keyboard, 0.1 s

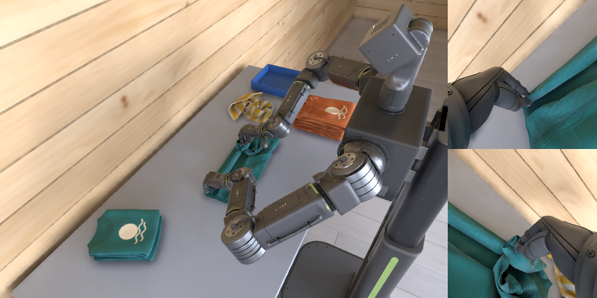R 34 923 1022, -29 94 18, -81 -34 48, 0, tips 12 34 103, 18 38 104, 3 41 107, -11 38 102, -23 39 92. L -95 950 806, -30 94 17, 81 34 -48, 0, tips 12 -29 105, 19 -41 105, 1 -42 105, -11 -39 102, -23 -40 92. Base. Camera 981, -3 68 73, 100 5 0

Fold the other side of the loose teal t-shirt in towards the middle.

R> d3 f2 s1 L> d1 f2 s1
